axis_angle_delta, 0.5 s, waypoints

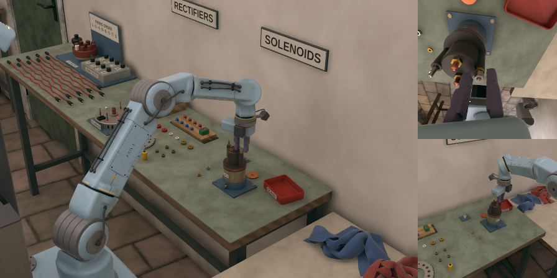R 661 46 165, -1 0 -100, 33 -95 0, 22. Camera -399 -1164 1080, 53 70 -48, 79 -61 -1

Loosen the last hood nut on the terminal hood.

position: -0.2 0.4 0.0; rotation: 0.02 -0.02 1.00 0.5; gripper: 0.8
